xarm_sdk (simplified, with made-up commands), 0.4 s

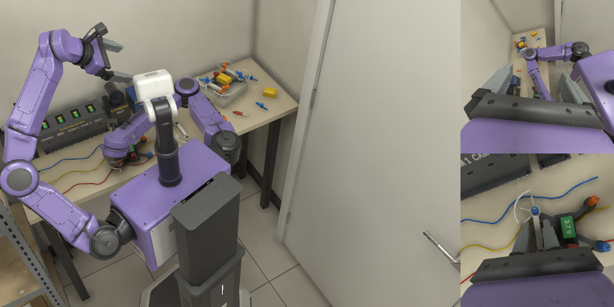R 445 -41 40, 57 -24 -79, -39 -92 0, 26. L 306 -62 512, -6 -78 -63, -86 36 -37, 94. Base. Camera -637 470 1318, 46 -48 -75, -71 -71 2
right.set_servo_cartesian([444.8, -40.6, 39.6, 179.8, -37.9, -22.7])
right.set_gripper_position(231)
left.set_servo_cartesian([305.8, -62.3, 511.9, -149.7, -43.5, -134.8])
left.set_gripper_position(850)
base.move(0.0, 0.0, 0.0)

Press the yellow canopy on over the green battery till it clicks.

right.set_servo_cartesian([440.3, -61.2, 81.4, 180.2, -36.7, -21.9])
right.set_gripper_position(537)
left.set_servo_cartesian([305.7, -62.4, 511.9, -149.7, -43.5, -134.8])
